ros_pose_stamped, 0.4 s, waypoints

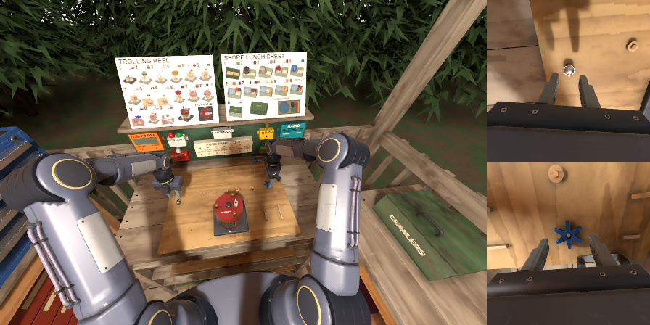R 576 -218 62, 0 0 -100, 100 0 0, 65. L 530 250 75, 0 0 -100, -17 -99 0, 32. Base. Camera 55 -11 723, 71 -10 -70, -14 -99 0
right_pose: {position: {x: 0.5758, y: -0.2181, z: 0.0619}, orientation: {x: 0.705, y: 0.709, z: -0.001, w: 0.001}}
right_gripper: {position: 0.0649}
left_pose: {position: {x: 0.5304, y: 0.2499, z: 0.0749}, orientation: {x: -0.997, y: 0.083, z: 0.001, w: 0.000}}
left_gripper: {position: 0.0321}
base: {forward: 0.0000, left: 0.0000, turn_left: 0.000}

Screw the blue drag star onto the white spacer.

right_pose: {position: {x: 0.5761, y: -0.2184, z: 0.0330}, orientation: {x: 0.706, y: 0.709, z: 0.000, w: 0.002}}
right_gripper: {position: 0.0658}
left_pose: {position: {x: 0.5304, y: 0.2501, z: 0.0749}, orientation: {x: -0.997, y: 0.083, z: 0.001, w: 0.000}}
base: {forward: 0.0001, left: -0.0001, turn_left: 0.000}
